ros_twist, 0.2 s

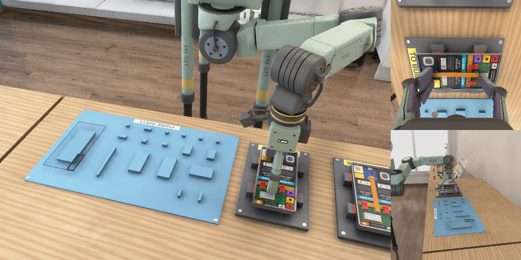R 605 199 907, 0 0 -100, 100 0 0, 94. Camera 1107 159 1433, -73 -20 -66, -26 97 0

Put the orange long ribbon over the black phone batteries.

twist: {linear: {x: -0.001, y: 0.002, z: -0.009}, angular: {x: 0.00, y: 0.00, z: 0.00}}
gripper: {position: 0.092}
